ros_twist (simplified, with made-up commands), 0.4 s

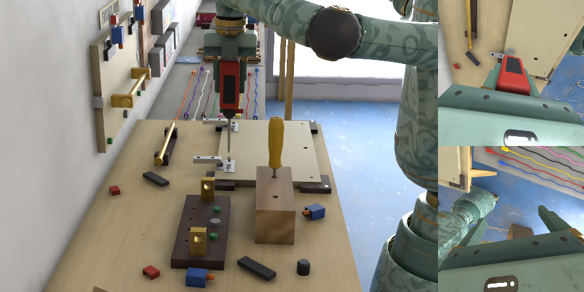R 438 -344 281, -1 1 -100, 57 -82 -1, 110. L 553 205 198, 1 -1 -100, -100 -9 -1, 42. Base. Camera 390 1494 593, 13 -92 -38, -99 -14 0

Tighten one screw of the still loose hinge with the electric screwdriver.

right_twist: {linear: {x: 0.000, y: 0.000, z: 0.000}, angular: {x: 0.00, y: 0.00, z: 0.00}}
right_gripper: {position: 0.110}
left_twist: {linear: {x: -0.001, y: 0.003, z: -0.015}, angular: {x: 0.00, y: 0.01, z: 0.00}}
left_gripper: {position: 0.031}
cmd_vel: {linear: {x: 0.000, y: 0.000}, angular: {z: 0.000}}
